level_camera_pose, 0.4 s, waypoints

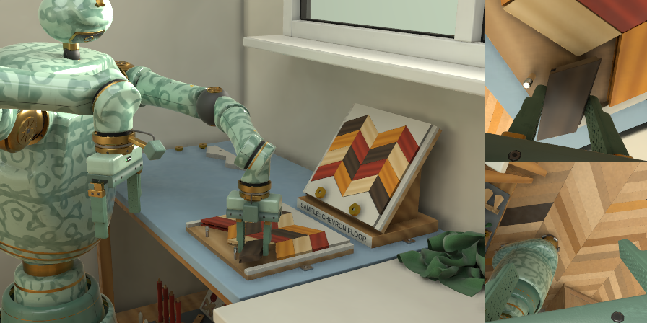R -212 413 1042, 0 100 0, -29 0 -96, 110. L 24 583 1294, -1 100 0, 98 1 -21, 43. Base. Camera 628, 0 29 96, 100 0 0
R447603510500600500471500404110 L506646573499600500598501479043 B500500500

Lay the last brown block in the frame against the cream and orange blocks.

L508650574499600500599501487030
